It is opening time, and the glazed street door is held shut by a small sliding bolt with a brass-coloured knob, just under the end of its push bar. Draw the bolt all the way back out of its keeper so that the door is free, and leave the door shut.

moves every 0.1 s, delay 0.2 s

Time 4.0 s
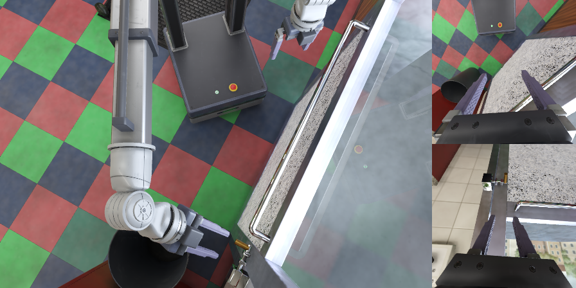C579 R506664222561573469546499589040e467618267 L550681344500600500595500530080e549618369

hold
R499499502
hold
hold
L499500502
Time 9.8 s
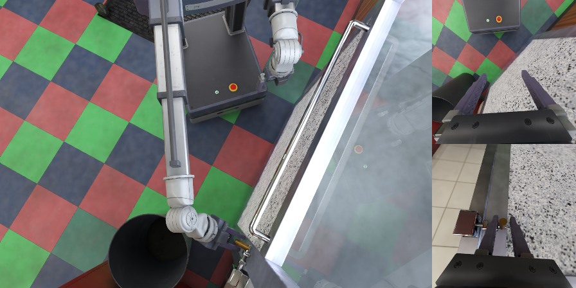C579 R521725214563571468545500589022e479681259 L550743345500600500595500530080e548681370

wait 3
R501499504
R503499508
R505499512
R507499515
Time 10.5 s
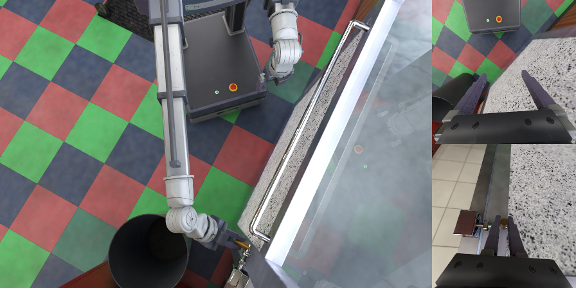C579 R521725214563571468545500589015e479681259 L550743345500600500595500530080e548681370

R508499516
R508499516
R508499515
R507499512
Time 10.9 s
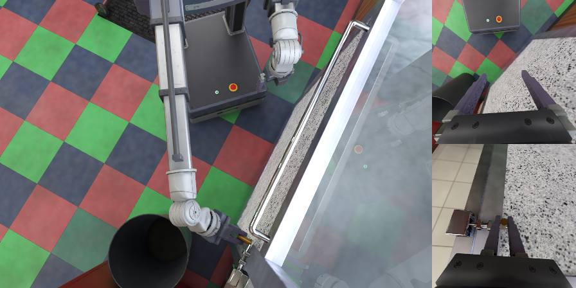C579 R523725218563571468546500589015e481681264 L550743345500600500595500530080e548681370

R504499508
R502499505 L500500501
hold
hold
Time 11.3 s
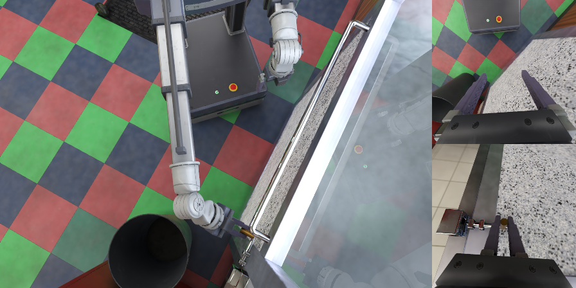C579 R525725222563571468546500589015e482681267 L550743345500600500595500530080e548681370

hold
R502499503
R503499505
R504499508
R504499509
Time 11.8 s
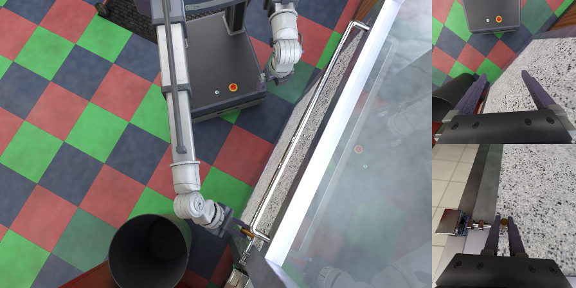C579 R525725223563571468546500589015e482681268 L550743345500600500595500530080e548681370

R504499508
R505499509
R500499501
hold
